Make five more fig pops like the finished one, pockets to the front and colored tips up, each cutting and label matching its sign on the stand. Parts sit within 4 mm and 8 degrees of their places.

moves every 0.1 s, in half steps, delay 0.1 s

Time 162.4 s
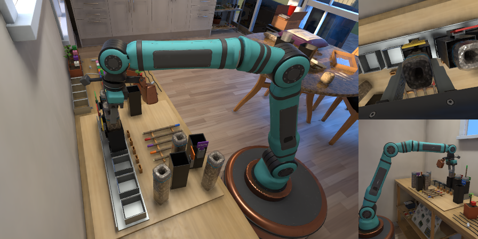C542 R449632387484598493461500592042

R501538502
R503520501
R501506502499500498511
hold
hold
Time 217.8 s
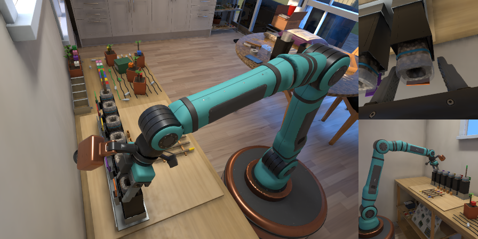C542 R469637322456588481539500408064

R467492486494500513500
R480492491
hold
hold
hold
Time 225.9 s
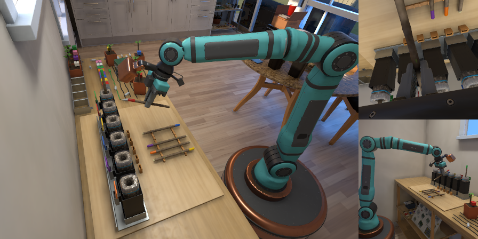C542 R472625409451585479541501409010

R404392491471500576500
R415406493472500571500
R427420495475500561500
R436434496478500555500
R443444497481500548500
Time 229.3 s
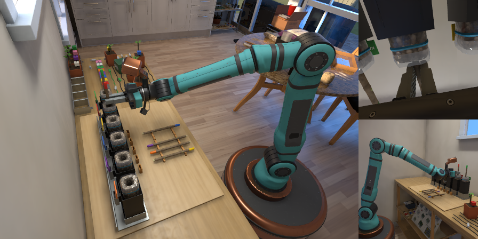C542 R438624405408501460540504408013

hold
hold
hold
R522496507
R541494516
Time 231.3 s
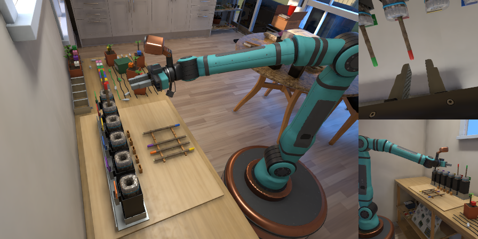C542 R468611408410520461540503408026

R610596471515500461500
R609598470514500460500
R608600468514502460500
R607600466516500459500
R608598468516500459500
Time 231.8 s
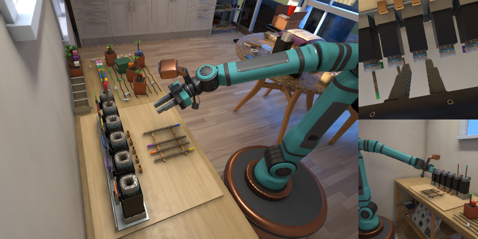C542 R491633401420549466540502408026

R608600468516500459500
R607598466516500459500
R602598467516500459500
R598592467515500461500
R581576474513502468500
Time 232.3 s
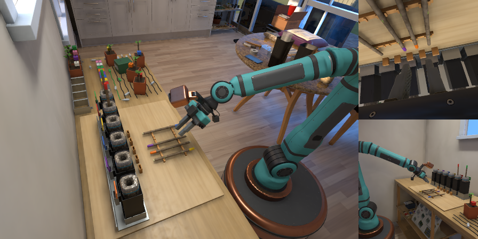C542 R514655394439575474540501409026

R560552482508500476500
R534528490
hold
hold
R503498501
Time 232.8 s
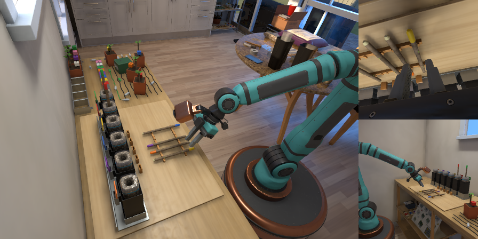C542 R522663391447582477540500409026

hold
R500502500
R489516498
R478534493
R466552489
R461560485
R464556485
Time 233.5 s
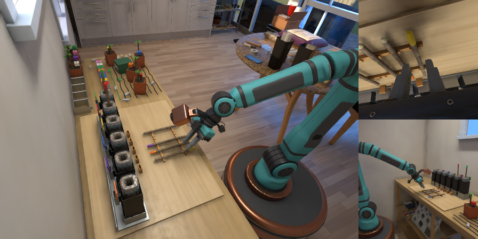C542 R518669390447582477540500409026

R472546487
R486524493500500500500
R495510496
hold
hold
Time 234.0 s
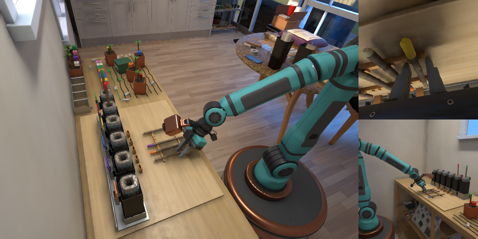C542 R513677388448582477540500409026

R500498500500500500483
hold
hold
hold
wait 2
R503474501
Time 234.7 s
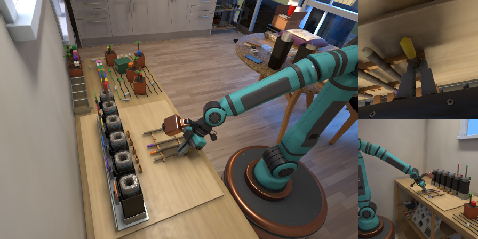C542 R513677388448582477540500409010

R503450501
R497414499497504499500
R490392499491512497500
R477376498478522493500
R467372497468534487500
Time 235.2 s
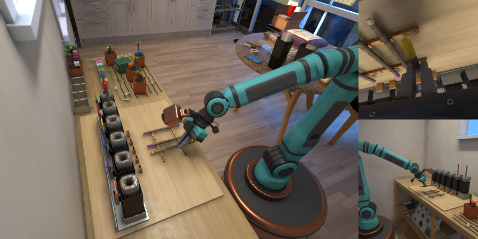C542 R511659388448582476535494406010

R455372496456546483500
R445376495448556479500
R436380496440566477500
R430388495435570473500
R427394495432574473500
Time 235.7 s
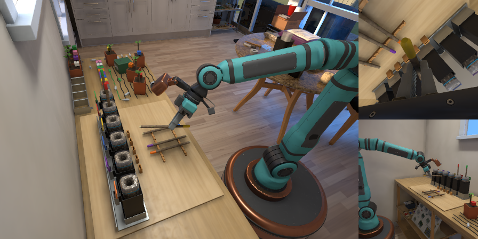C542 R499633387449579466489454412010

R426402496430574474500
R427410495431574475500
R426414496431574475500
R426420496432572473500
R424424497432574473500
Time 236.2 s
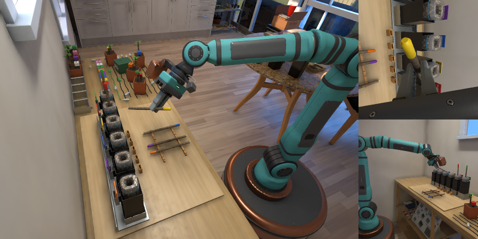C542 R482613385443570457439429466010

R425430499432574473500
R425434499431574475500
R425440499431574475500
R425444501430574474500
R425450501430574474500
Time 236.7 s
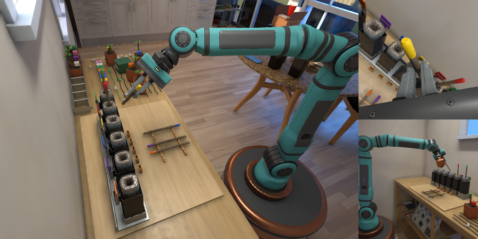C542 R465599385432561459427446541010

R426454503432572473500
R432466501437568477500
R439476502444560479500
R455496501457546485500
R472506501471532488500
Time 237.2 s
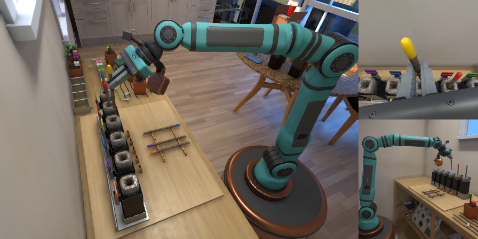C542 R450593385425557468454489588010

R487510502484516494500
hold
hold
hold
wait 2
R503514501
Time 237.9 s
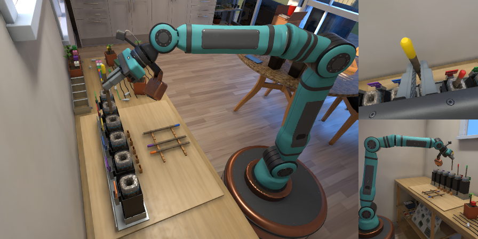C542 R448594385424557469460496591010

R503532501
R503546501
R503550501
R503560501
R503574501500502500500
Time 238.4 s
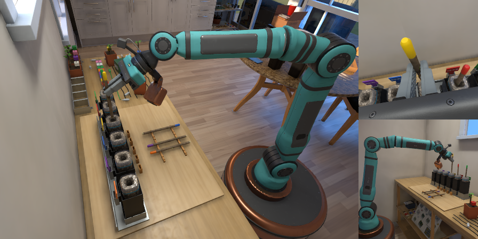C542 R448602385424557469460496591010

R503584501
R503586501
R503572501
R503552501
R503526501
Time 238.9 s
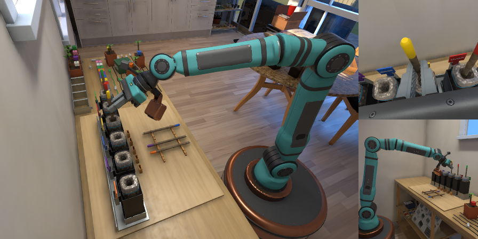C542 R448620385424557470461496592010

hold
hold
hold
R501498502500500500516
hold
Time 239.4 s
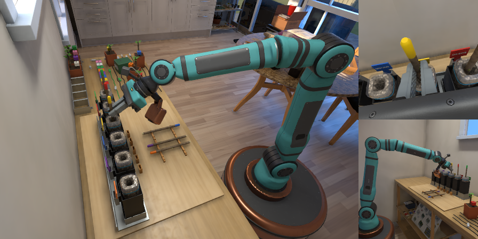C542 R448623385424557470460496592015

hold
hold
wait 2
R520484506
R536470512
R546452516
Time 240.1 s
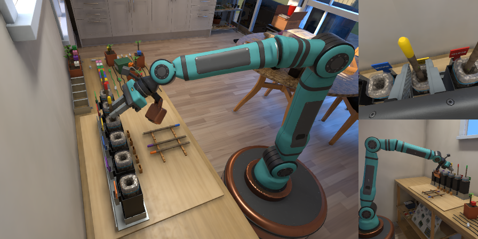C542 R450621386424557470461496592026

R538442514
R522424507
R510408505
R507410503
R513430506502500499500
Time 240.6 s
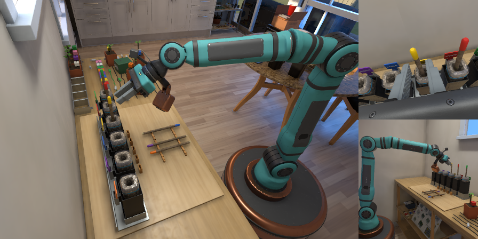C542 R455605388424557470461496592026

R531466515503500493500
R550500529506500487500
R564540544510500475500
R571570554513500465500
R570590557516500459500
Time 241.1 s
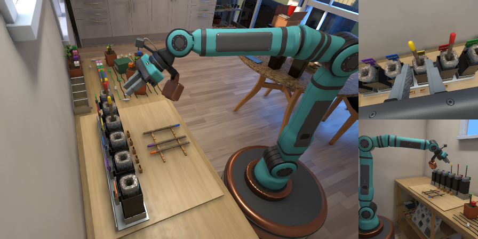C542 R465606395432568473460496592026

R570598557515500457500
R568602556517500456500
R563604557517500456500
R561604553518500457500
R558604553518502457500
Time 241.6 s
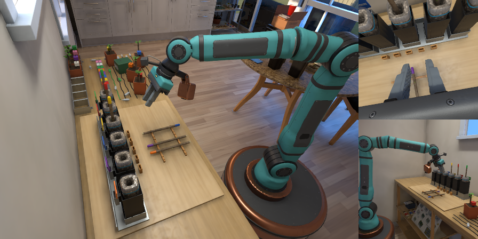C542 R479629408457589483459498591026

R558604553518502457500
R555606552517500456500
R553606552517500456500
R552600550516500459500
R543584541515500464500
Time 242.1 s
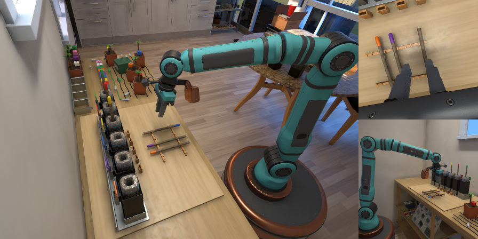C542 R491652419487599495459499591026

R535562532510500472500
R521536517
hold
R503500501502500499500
R502498499
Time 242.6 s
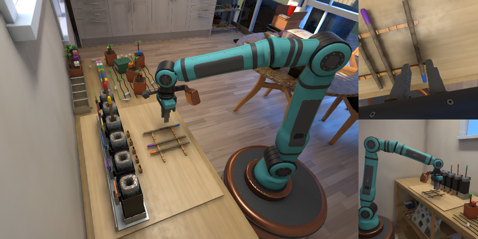C542 R495661424500600500459500591026

hold
hold
hold
R502518499
R502542499
R502568499
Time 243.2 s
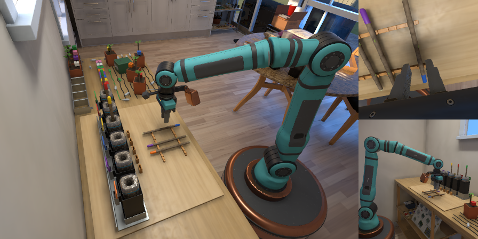C542 R495664424500600500459500591026

R500576500
R503568501
R503554501
R503530501
hold
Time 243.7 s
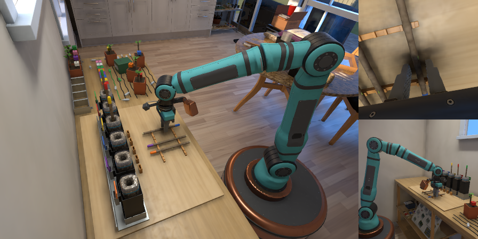C542 R495678424500600500459500591026

hold
hold
R502496499500500500483
hold
R502498499
hold
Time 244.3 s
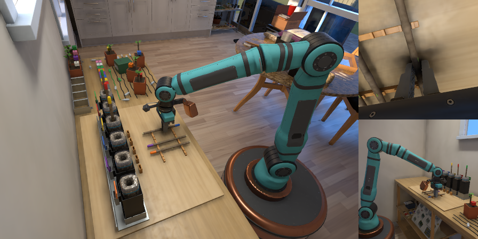C542 R495678424500600500459500591010

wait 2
R502476499
R501454497498498501500
R496436491493486504500
R492438484487470509500
R483436470476448518500
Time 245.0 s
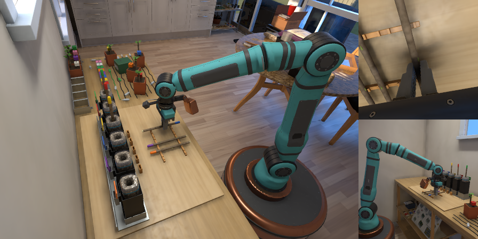C542 R495671423499600498455502589010

R477430458468428528500
R471424448467416541500
R468418444468410550500
R467418442473410558500
R467420442478412565500
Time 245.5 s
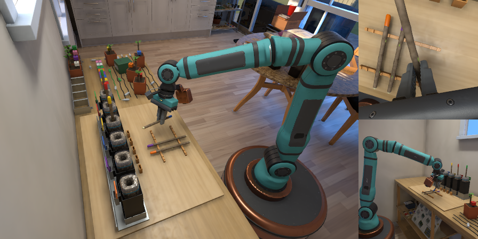C542 R489655413483594470413500549010

R466420444483418573500
R466418444487424580500
R466416444492430586500
R466418444497436590500
R466418444504444595500
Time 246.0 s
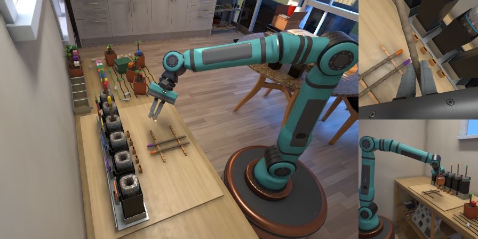C542 R481638400461572443414450494010

R466418444512450599500
R466416444519460602500
R465418446523468602500
R465422449529478596500
R466426451532486594500
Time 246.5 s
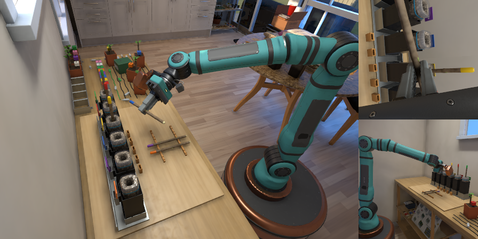C542 R473620388440542432478409464010

R468428451536494589500
R469430453540500584500
R471434455543506577500
R469440456547510569500
R470444457550514565500
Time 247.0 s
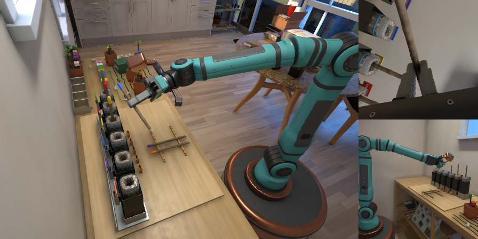C542 R466605378423516438534429439010

R471448459553516559500
R474452460554518553500
R474460460554518546500
R475470461552518540500
R478482466548516533500
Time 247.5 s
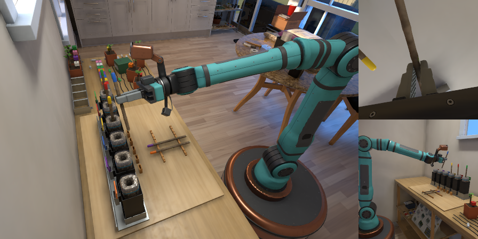C542 R459594368412503453545477414010

R484502475539514523500
R492514484526510514500
R497514492514506507500
hold
R501498502
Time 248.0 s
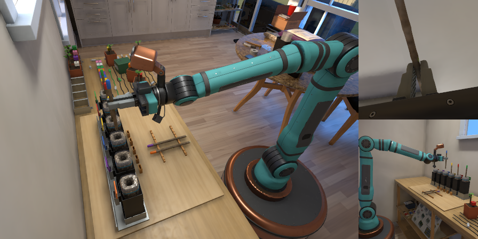C542 R456596364408500461539504408010

R501498502
hold
R503502501
R503518501
R503534501
R501546502
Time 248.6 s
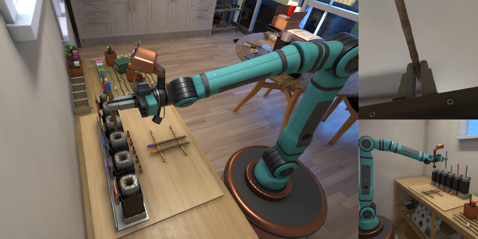C542 R456598364408500461539504408010

R501550502
R501562502500498500500
R501574502
R501586502
R501584502
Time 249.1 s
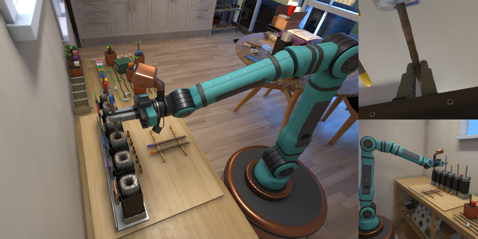C542 R456612364408500460540504408010

R503570501
R502548499
R503522501
hold
hold
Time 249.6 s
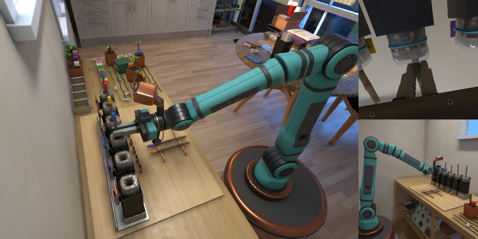C542 R456624364408500460540504408010

hold
R502498499500500500516
hold
hold
hold
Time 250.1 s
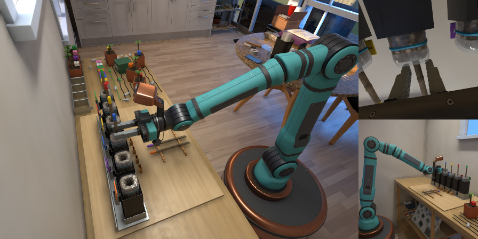C542 R456624364408500460540504408026

hold
hold
R521496510
R540496517
R549488521
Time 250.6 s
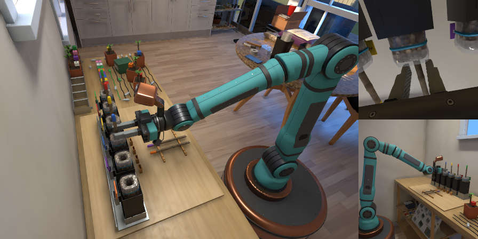C542 R458624365408500460540504408026

R541474516
R523450509
R512420504
R504394502
R503384501
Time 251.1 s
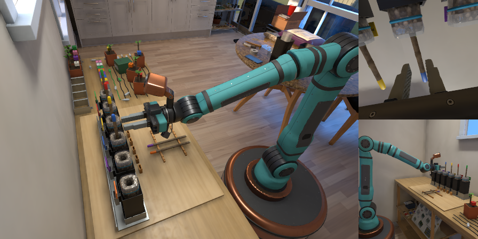C542 R463612367408500460540504408026

R504394502
R507420503
R524458511498494501500
R539492520497486502500
R552522528497470499500
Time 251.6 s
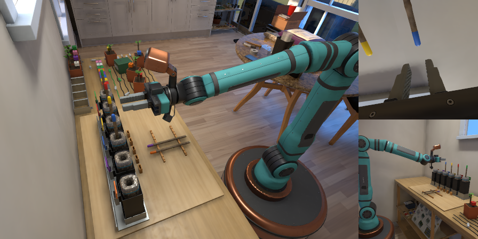C542 R466598369410500457543504410026

R556540531497458495500
R557554532500448486500
R555566533504442473500
R555574536509440463500
R553584537518444448500
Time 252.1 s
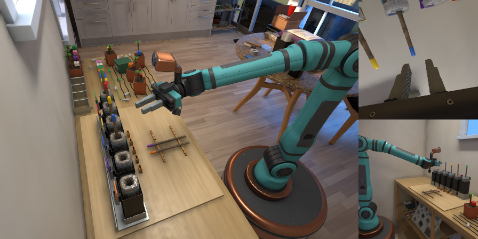C542 R478609376432510427573497431026

R552592540528448437500
R551596546542460425500
R550600551553472420500
R546602556566492419500
R543600558573506422500
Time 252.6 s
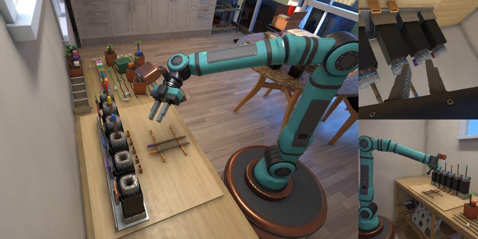C542 R489631386473561425580471447026

R535598558581522430500
R533594558583532441500
R526590555583540455500
R523584550579542468500
R515572538563536480500
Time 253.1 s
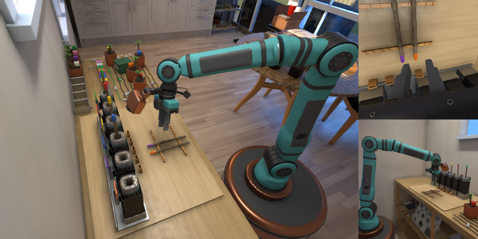C542 R496652399497598479551484416026

R511560524546524489500
R506538513524514496500
hold
hold
R502498499
